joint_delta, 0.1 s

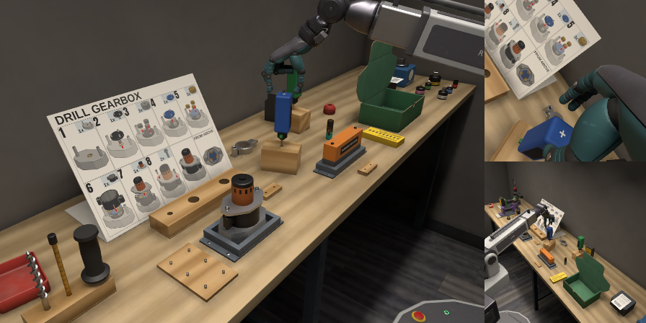R joints 4 102 68 3 -65 -6, 695 -19 249, 0 -1 -100, 100 3 0, 56, tips 15 12 122, 24 83 123, 6 83 123, -8 32 78, -18 32 70. Torso joints 693. Base. Camera 470 971 575, 29 -83 -48, -95 -32 -1

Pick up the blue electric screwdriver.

R519497500520501475499t500500500i500500500m500500500r500500500l500500501 B500500500
